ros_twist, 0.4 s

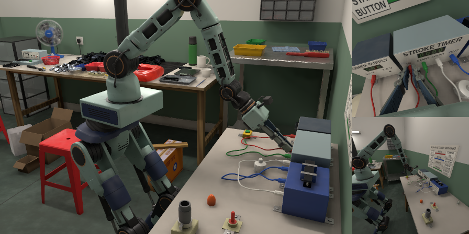R 636 172 834, 74 14 -66, 18 -98 -1, 12. Camera 906 -906 1359, -53 77 -36, 83 56 -2

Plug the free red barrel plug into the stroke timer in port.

twist: {linear: {x: 0.000, y: -0.001, z: 0.011}, angular: {x: 0.00, y: 0.00, z: 0.01}}
gripper: {position: 0.028}
